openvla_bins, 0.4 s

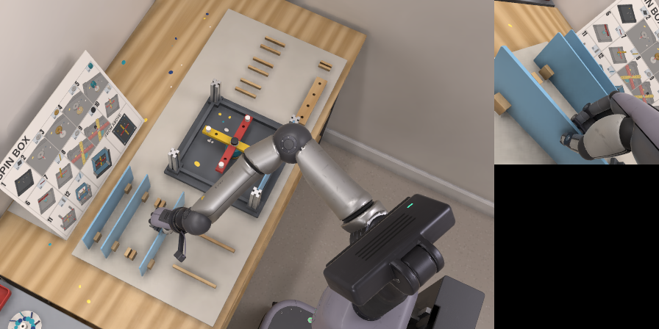R -221 173 1582, -6 41 91, -90 -42 13, 0, tips 13 35 104, 17 46 103, 3 47 106, -9 34 55. Base. Camera 1608, 6 -41 -91

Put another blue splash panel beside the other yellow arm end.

128 124 119 128 128 128 0 128 128 128 128 128 128 128 127 128 128 128 128 128 128 128
